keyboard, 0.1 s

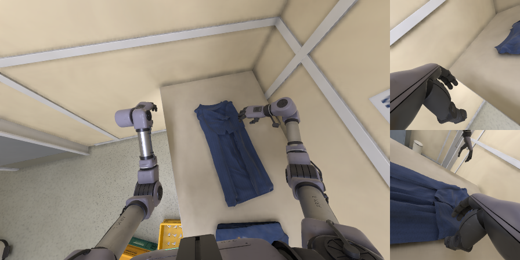R 311 720 337, -3 100 1, -96 -4 26, 47, tips 15 16 125, 23 78 125, 5 78 125, -14 78 122, -35 78 110. L -244 669 350, 1 100 5, -16 5 -99, 58, tips 15 -10 124, 24 -83 125, 5 -83 125, -14 -83 122, -36 -84 110. Base. Camera 802, 0 93 36, 100 0 0

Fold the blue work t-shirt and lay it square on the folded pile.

R> a2 f8 w2 q1
